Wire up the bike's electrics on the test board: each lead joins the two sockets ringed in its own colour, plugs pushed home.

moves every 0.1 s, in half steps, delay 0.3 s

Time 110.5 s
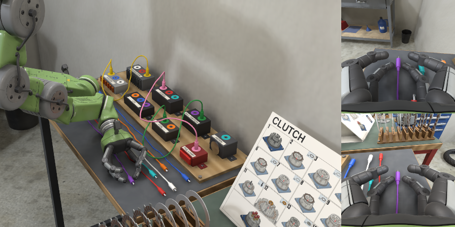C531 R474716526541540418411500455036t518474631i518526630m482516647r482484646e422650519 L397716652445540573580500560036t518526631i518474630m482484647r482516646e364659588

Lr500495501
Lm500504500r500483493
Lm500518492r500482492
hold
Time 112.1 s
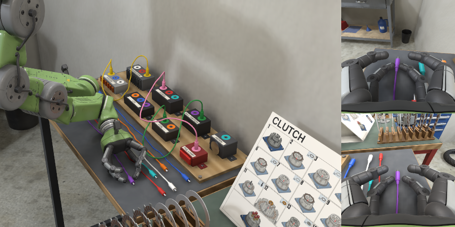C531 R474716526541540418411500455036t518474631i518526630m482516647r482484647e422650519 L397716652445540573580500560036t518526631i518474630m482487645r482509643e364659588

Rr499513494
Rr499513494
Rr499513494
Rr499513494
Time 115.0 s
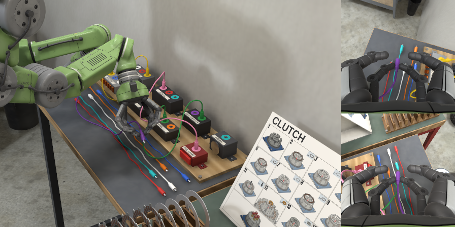C531 R483690546525580445405511472036t518474631i518526630m482510645r482488645e424639516 L419695643461580546567491573036t518526631i518474630m482487645r482509643e370649590

R537466569544522502500 L572476461474476462500
R540472568544522502500 L572478461475476461500
R548486566545520500500 L572480458475476461500
R556498561545520500500 L574482457477476462500
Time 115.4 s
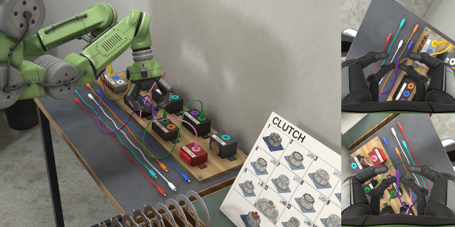C531 R491681562517594471402516492036t518474631i518526630m482510645r482488645e430636521 L436689635480595525549488586036t518526631i518474630m482487645r482509643e377645593

R563510557545520500500 L575488460477476462500e507488504
R567518555545520500500 L576496463475476461500e499492502
R567522552545520500500 L577506468477478462500
R563526550540518500500 L573518475478478464500
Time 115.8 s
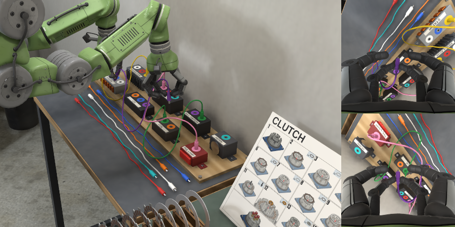C531 R502679577513599501402513513036t518474631i518526630m482510645r482488645e438635526 L453685625505600506530493595036t518526631i518474630m482487645r482509643e380642594

R553534540533516500500 L561532482482482469500
R537544528526512500500 L545546488487488475500
R518550516515506498500 L523552493494492487500
R506550506507502497500 L507552497497496493500
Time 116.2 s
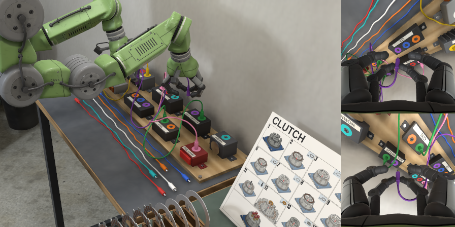C531 R517684590514595529405505530036t518474631i518526630m482510645r482488645e446639527 L471687619531595492512504599036t518526631i518474630m482487645r482509643e381643595

R498542499 L498544499
R497528498 L497528501
R497514498 L498512499
L498504499
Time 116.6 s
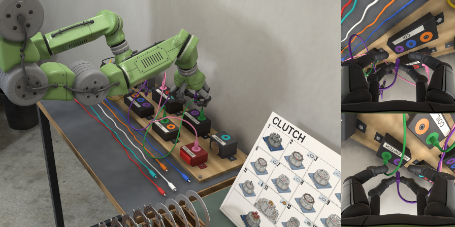C531 R521694593515592537406502535036t518474631i518526630m482510645r482488645e448643527 L476698618539591489508508599036t518526631i518474630m482487645r482509643e380648595

hold
hold
hold
hold
hold
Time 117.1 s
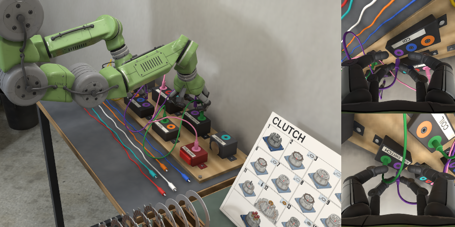C531 R521697593516592537406502534036t518474631i518526630m482510645r482488645e448644526 L476701618540591489508508599036t518526631i518474630m482487645r482509643e380649595

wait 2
R498504499502502501500 L498506499
R498510499501502503500 L500512500501500503500
R498512499 L500512500
R498510499 L498510499
R498510499 L498510499
R497508501 L497510501
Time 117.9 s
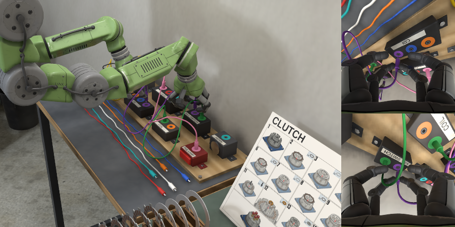C531 R521698593515592537406501535036t518474631i518526630m482510645r482488645e448645526 L476703618539592490508508599036t518526631i518474630m482487645r482509643e380649595

R497508501 L497508501
R498508499 L498508499
R498508499 L498510499
R498508499 L498510499
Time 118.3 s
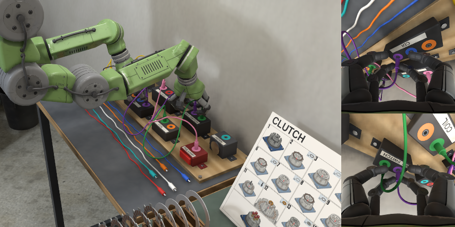C531 R521701593515592537406501535036t518474631i518526630m482510645r482488645e448645526 L476705618539592490508508599036t518526631i518474630m482487645r482509643e380650595

hold
R498506499
hold
hold
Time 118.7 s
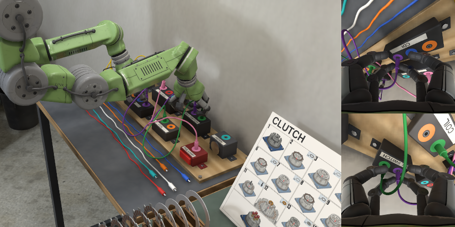C531 R521701593515592537406501535036t518474631i518526630m482510644r482488645e448646526 L476706618539591490508508599036t518526631i518474630m482487645r482509643e380650595

R498508499 L497510498
R497510498 L497514498
R497512498 L496514500
R497514498 L494516498
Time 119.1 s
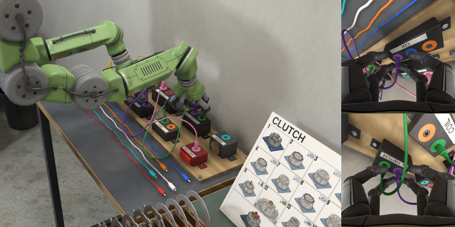C531 R521702593515591538406501535036t518474631i518526630m482510644r482488645e448646526 L477706618540591490508508599036t518526631i518474630m482487645r482509643e380650595

hold
hold
hold
Lm500492500r500509499
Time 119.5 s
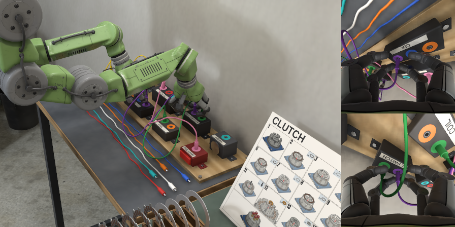C531 R521702593515591538406501535036t518474631i518526630m482510644r482488644e448646526 L476706618540591490508508599036t518526631i518474630m482487645r482509642e380651595

Lm500491499r500508498
Lm500491498r500508498
Lm500495500r500507501
Lm500501502r500501504
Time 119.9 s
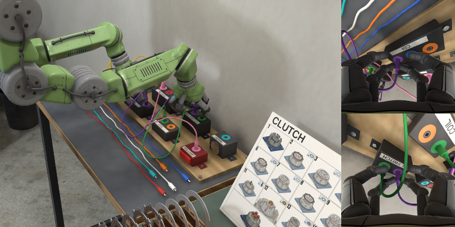C531 R521702593515591538406501535036t518474631i518526630m482510644r482488644e448646526 L476708618539591490508508599036t518526631i518474630m482486644r482511642e380651595

L498498499m500505503r500497503
Lm500505502r500496503
R496508500 Lr500499502
Lr500500502
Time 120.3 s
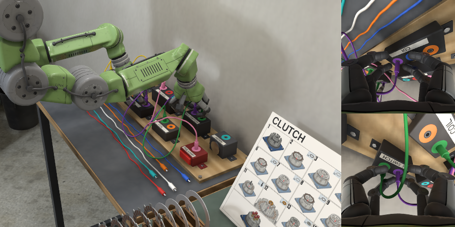C531 R521703593515591538406501535036t518474631i518526630m482510644r482488644e448646526 L476708618539592490508508599036t518526631i518474630m482479645r482519643e380651595

Lm500501501
R497508498 Lr500500501
hold
Rm500506499r500494500
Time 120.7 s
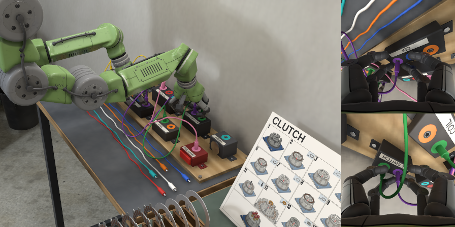C531 R521703593515591538406501535036t518474631i518526630m482510644r482488644e448646526 L476708618539592490508508599036t518526631i518474630m482483646r482516646e380651595

Rm500508498r500490499
Rm500508498
Rm500509500r500493500
Rm500503503r500501502
Rm500498503r500504502
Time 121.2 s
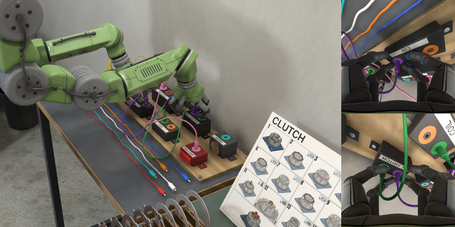C531 R521704593515592537406501535036t518474631i518526630m482513642r482484644e448646526 L476708618539592490508508599036t518526631i518474630m482484647r482516647e380651595

Rr500505502
Rm500497502
Rr500502501
hold
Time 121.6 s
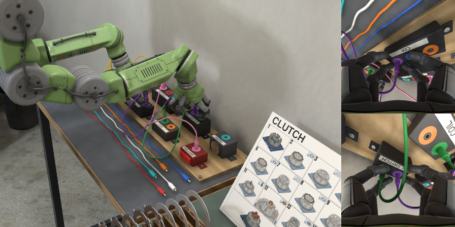C531 R521704593515592537406501535036t518474631i518526630m482520644r482480645e448646526 L476708618539592490508508599036t518526631i518474630m482484647r482516647e380651595

hold
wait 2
R498490499 L499488497504500498500
R500480500 L499476497508500498500
R501476498502500501500 L502472497511500498500
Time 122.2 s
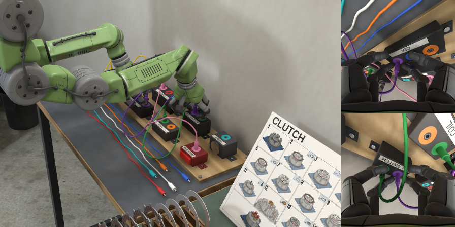C531 R521704593515592537406501535036t518474631i518526630m482517646r482483646e448646526 L476708618539592490508508599036t518526631i518474630m482484647r482516647e380651595

R501480498 L499476497509500496500
R500488500 L499484497
L498494499503500499500
R498498499
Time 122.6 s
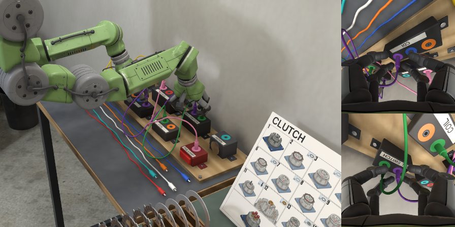C531 R521701593514592538406500535036t518474631i518526630m482517646r482484646e448645526 L476704618540592495508503600036t518526631i518474630m482484647r482516647e379650594

hold
hold
hold
hold
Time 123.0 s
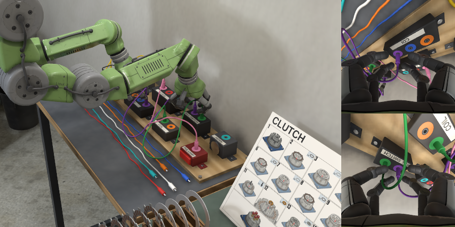C531 R521699593514592538406500535036t518474631i518526630m482517646r482484646e448645526 L477702617541591497508500600036t518526631i518474630m482484647r482516647e378650593

hold
hold
R499500502
hold
R499500502
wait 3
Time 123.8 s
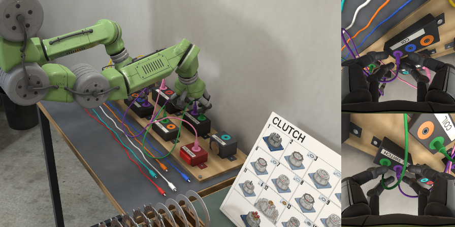C531 R522699593514592538406500535036t518474631i518526630m482517646r482484646e448645526 L477703617541591497508500600036t518526631i518474630m482484647r482516647e378650593

Lm500518492r500482493
hold
Lr500484493
Lm500517491r500483491
hold
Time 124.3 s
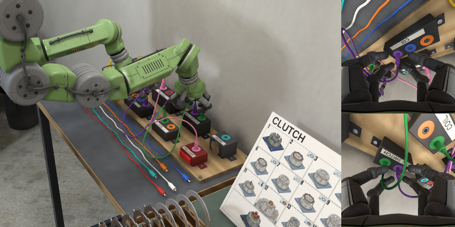C531 R522699593514592538406500535036t518474631i518526630m482517646r482484646e449645527 L477703617541591497508500600036t518526631i518474630m482487646r482513646e378650593

hold
hold
hold
hold
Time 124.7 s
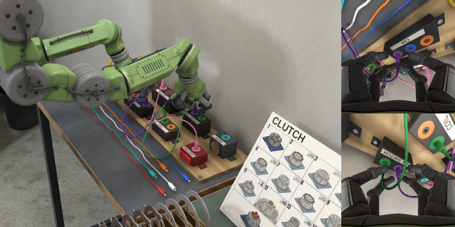C531 R522700593514592538406500535036t518474631i518526630m482517646r482484646e449645527 L477703617541591497508500600036t518526631i518474630m482492644r482509644e378650593

Rm500491500r500508500
Rm500483494r500518493
Rm500483493r500518492
Rm500485492r500514493
Rm500483491r500517491
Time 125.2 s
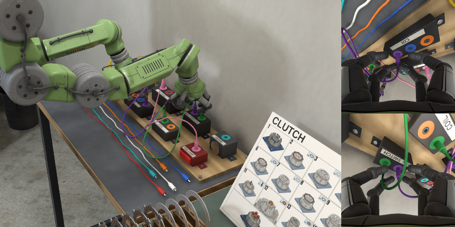C531 R522700593514592538406500535036t518474631i518526630m482515646r482485647e449645527 L477703617541591497508500600036t518526631i518474630m482492644r482508644e378650593

L498498499
Rr500517491
hold
hold
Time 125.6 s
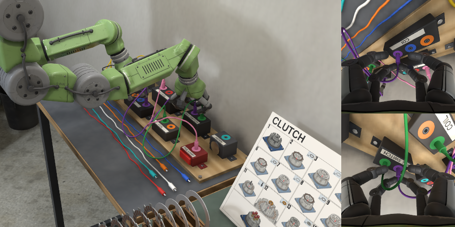C531 R522700594514592538406500535036t518474631i518526630m482509644r482491645e449645527 L477703617541591497508500600036t518526631i518474630m482492644r482508644e378650593

hold
hold
R497496498
R497494498
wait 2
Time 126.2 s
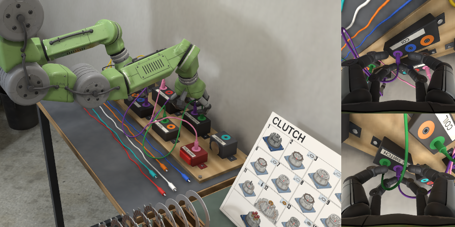C531 R522700594514592538406500535036t518474631i518526630m482509644r482492644e449645527 L477703617541591497508500600036t518526631i518474630m482492644r482509644e378650593

R498500499 L497508498
R498506496 L497516498
R498512496 L494520498
R497516498 L494526498
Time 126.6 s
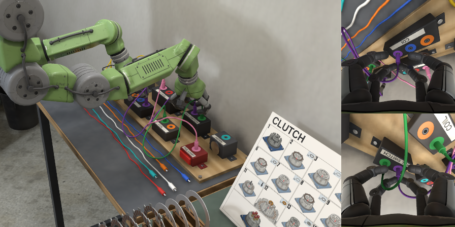C531 R522700593514592538406500535036t518474631i518526630m482509644r482492644e448645526 L477703617541591497508500600036t518526631i518474630m482492644r482508644e378650593

R497520498 L494530498
R497526498 L494532498
R495528497 L496528500
R493530496 L494532498
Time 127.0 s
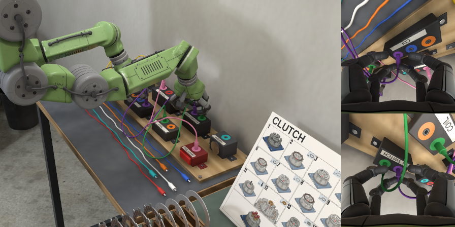C531 R521700593515591539406501535036t518474631i518526630m482509644r482492644e448645526 L477704617543590497508499600036t518526631i518474630m482492643r482509643e378651593

R495530497 L494532498
L497532498
R497530498
hold
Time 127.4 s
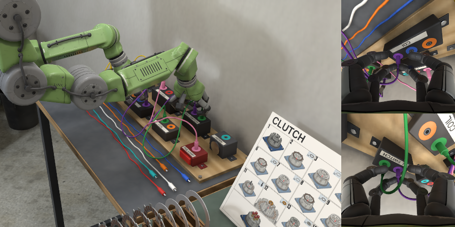C531 R521701593516590540407501535036t518474631i518526630m482508643r482491643e448646526 L477705617544590497508499600036t518526631i518474630m482492643r482509643e377652593

hold
hold
R496522495 L496522500
R498514496 L497516501
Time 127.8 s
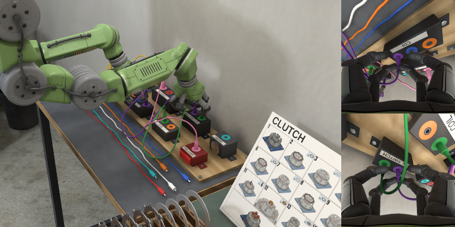C531 R522701594516590540407501535036t518474631i518526630m482508643r482491643e448646526 L477705617544590497508499600036t518526631i518474630m482492642r482509642e378652593

R498506496 L497508501
R498498496 L498502499
L498502499
L498502499
R497500498500500500500
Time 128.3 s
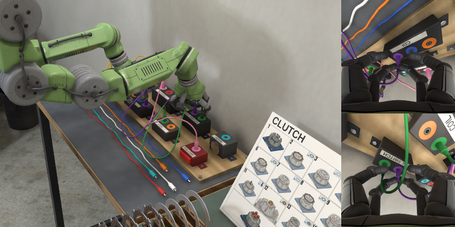C531 R522701594515591539406500535036t518474631i518526630m482509644r482491643e448646526 L477705617543590497508500600036t518526631i518474630m482491643r482509643e378651593

hold
Lm500505497r500495497
Lm500492498r500508498
hold
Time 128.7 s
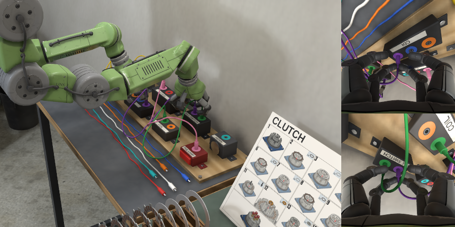C531 R522701593514591538406500535036t518474631i518526630m482509644r482492644e448645526 L477705617541591497508500600036t518526631i518474630m482491643r482509643e378651593

Lm500492498r500508498
Lm500493502r500507502
Lm500498504r500502504
Lm500503503r500497503
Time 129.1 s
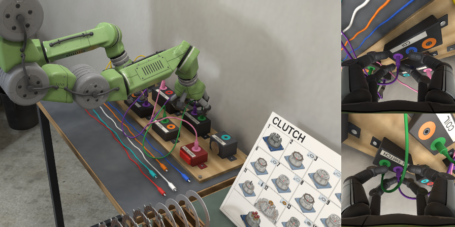C531 R522701593514591538406500535036t518474631i518526630m482509644r482492644e448645526 L477705617541591497508500600036t518526631i518474630m482486641r482514641e378651593

Lm500503503r500497503
Lm500502502r500498502
Lm500500502r500500502
hold
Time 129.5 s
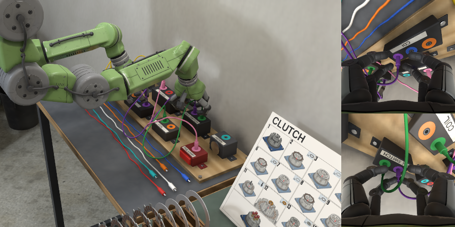C531 R522701593514591538406500535036t518474631i518526630m482509644r482492644e448645526 L477705617541591497508500600036t518526631i518474630m482483644r482517644e378651593

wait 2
Rm500495497r500505497
Rm500508498r500492498
hold
Rm500508498r500492498
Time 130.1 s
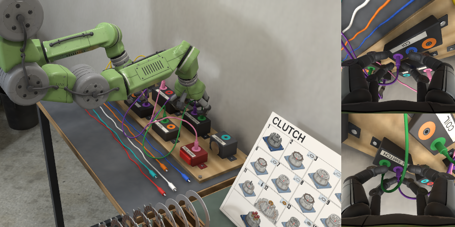C531 R522701593514591538406500535036t518474631i518526630m482509644r482492644e448645526 L477705617541591497508500600036t518526631i518474630m482484646r482516647e378651593

Rm500507502r500493502
Rm500502504r500498504
Rm500498503r500502503
Rm500498503r500502503
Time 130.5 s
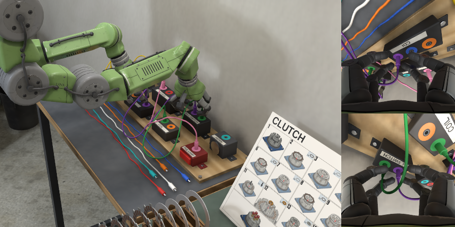C531 R521701593514591538406500535036t518474631i518526630m482516642r482484642e448645526 L477705617541591497508500600036t518526631i518474630m482484646r482516647e378651593

hold
Rm500499501
Rr500501500
hold
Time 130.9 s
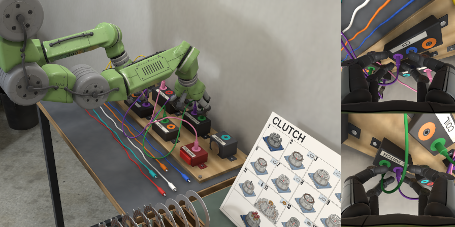C531 R522701593514591538406500535036t518474631i518526630m482517646r482483646e448645526 L477705617541591497508500600036t518526631i518474630m482484646r482516647e378651593

hold
hold
R498500499
hold
hold
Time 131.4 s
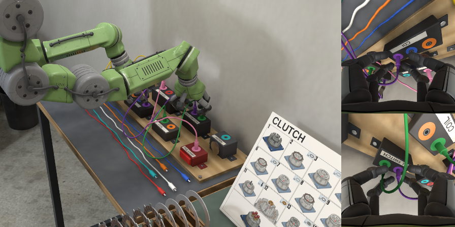C531 R522701593514591538406500535036t518474631i518526630m482516646r482484646e448645526 L477705617541591497508500600036t518526631i518474630m482484646r482516647e378651593

hold
R497488498 L497486498
R493472496 L492472497
R489452491498498499500 L487454494501502503500
R484438485496498500500 L481438493502504504500
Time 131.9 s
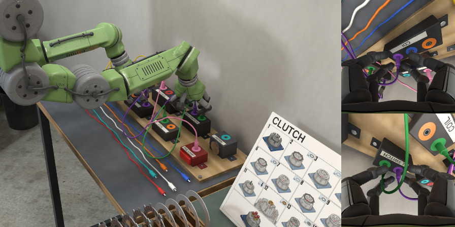C531 R522701593514591538406500535036t518474631i518526630m482516646r482484646e448645526 L477705617541591497508500600036t518526631i518474630m482484646r482516647e378651593

R478434467486494500500 L470432495507506511500
R474440448475488498500 L459436498512512522500
R470456429464482496500 L446450506518518531500
R470474412454478497500 L435466516521520537500
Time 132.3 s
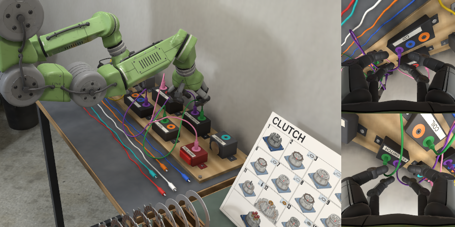C531 R519690590514592536406502534036t518474631i518526630m482516646r482484646e447643525 L473694616539592498510498600036t518526631i518474630m482484646r482516647e377648593

R472488402450476497500 L431484530524522541500
R472498399448476496500 L430498539524524544500
R472504399448478496500 L429506540527524543500
R473506397448478496500 L429512540527524543500
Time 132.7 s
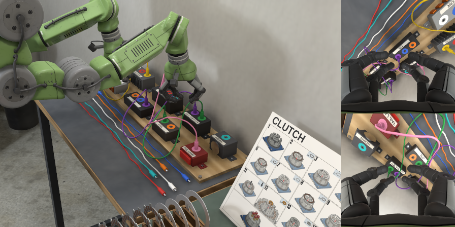C531 R513682573514598511402512519036t518474631i518526630m482516646r482484646e443639524 L461685619517598508524489596036t518526631i518474630m482484646r482516647e378642592

R472506399450476497500 L430518536525522542500
R472510399450476497500 L430526532525522542500
R473522405448476496500 L432534525525524542500
R471538411448476496500 L434540522525524542500
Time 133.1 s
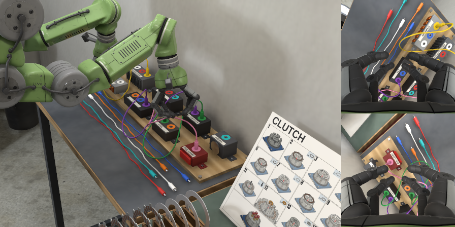C531 R508682550519595478402519496036t518474631i518526630m482516646r482484646e437640520 L445687628489596526545482587036t518526631i518474630m482484646r482516647e379640592

R470554420448478496500 L435542520525522542500
R471566427449478494500 L436542519526522540500
R474570436451478495500 L440544516525522539500
R478570446456478495500 L448548514523522538500
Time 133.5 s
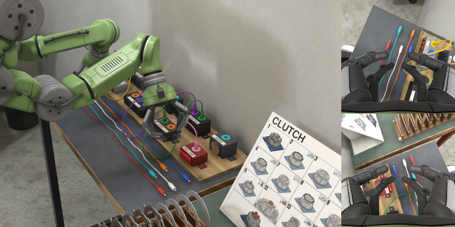C531 R502688529529581449405516472036t518474631i518526630m482516646r482484646e427647514 L430694635466582546565484574036t518526631i518474630m482484646r482516647e376645590

R485564464463482495500 L466550509522520533500
R490558479469486497500 L482550503518516528500
R494544494479490499500 L494538498513512520500
R498528499488492500500 L499526497509508513500
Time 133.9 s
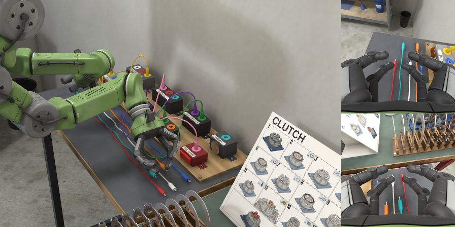C531 R498703516542558430412506453036t518474631i518526630m482516646r482484646e418655507 L417704639455560566580494560036t518526631i518474630m482484646r482516647e371651589

R499512502 L501512498
R497502498498500499500 L498502499
hold
hold
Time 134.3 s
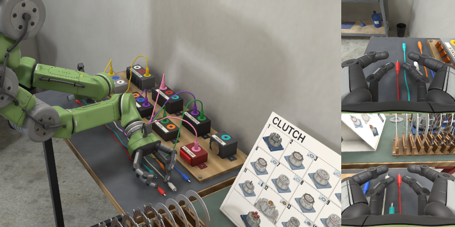C531 R498711515547547426416499446036t518474631i518526630m482516646r482484646e418658507 L416711639453547575585501553036t518526631i518474630m482484646r482516647e373655588

hold
hold
hold
R495510504 L502512497502494501500
R492518505 L503522492502490501500
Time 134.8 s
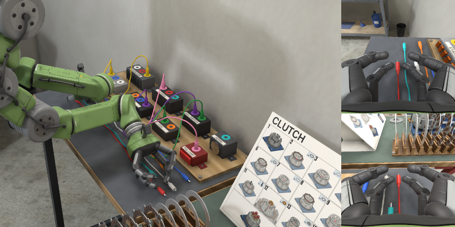C531 R497711514547547425416500446036t518474631i518526630m482516646r482484646e418658507 L416711639453547575585500553036t518526631i518474630m482484646r482516647e373655588

R492516502498502499500 L501518491502492501500
R489512498497504498500 L497510493503494502500
R484504495496506495500 L489504488505494503500
R479502489493508496500 L481502485505492503500
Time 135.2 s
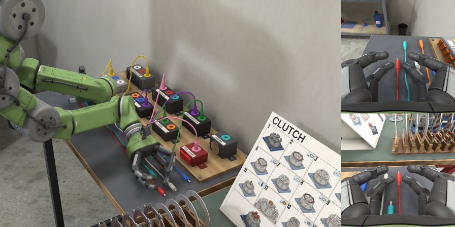C531 R497713515547547425416500446036t518474631i518526630m482516646r482484646e419659508 L417713638450546573582500557036t518526631i518474630m482484646r482516647e377655588

R486504489495506497500 L485504493505494503500
R500506493497504498500 L492506505503496502500
R505508496 L498508506
R504506500 L502506504
